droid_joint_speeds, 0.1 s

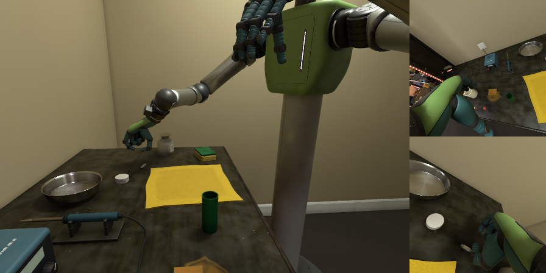R joints 44 25 -56 81 11 -89 85, 626 -206 63, 1 0 -100, 73 -68 1, 14, tips 17 26 107, 18 68 108, 6 43 74, -10 40 65, -22 39 59. L joints 60 54 -36 121 55 -102 50, 512 268 370, 0 0 -100, -100 -9 0, 96, tips 15 12 123, 21 -106 124, 4 -106 125, -13 -107 122, -28 -104 102. Camera 820 576 334, -50 -82 -26, -85 52 1

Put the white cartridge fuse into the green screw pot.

[-0.05, -0.02, -0.01, 0.16, -0.06, -0.25, 0.10, 0.86, 0.000, 0.000, 0.000, 0.000, 0.000, 0.000, 0.000, 0.000, 0.000, 0.000, 0.000, 0.000, 0.000, 0.000, 0.000, 0.00, 0.00, 0.00, 0.00, 0.00, 0.00, 0.00, 0.00, 0.000, 0.000, 0.000, 0.000, 0.000, 0.000, 0.000, 0.000, 0.000, 0.000, 0.000, 0.000, 0.000, 0.000, 0.000]
